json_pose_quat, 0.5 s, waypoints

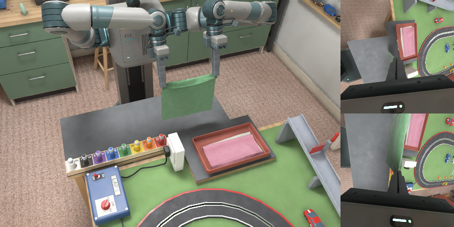R 522 -8 299, 35 -1 -94, 94 -1 35, 2. L 524 229 297, 35 -1 -94, 94 -1 35, 2. Camera 1376 -290 1130, -62 23 -75, 33 94 1
{"right": {"position": [0.522, -0.008, 0.299], "rotation": [0.129, 0.701, 0.691, 0.122], "gripper": 0.002}, "left": {"position": [0.524, 0.229, 0.297], "rotation": [0.128, 0.698, 0.694, 0.123], "gripper": 0.002}}

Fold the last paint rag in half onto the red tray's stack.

{"right": {"position": [0.580, 0.070, 0.299], "rotation": [0.144, 0.698, 0.687, 0.141], "gripper": 0.001}, "left": {"position": [0.582, 0.307, 0.297], "rotation": [0.141, 0.693, 0.693, 0.140], "gripper": 0.001}}
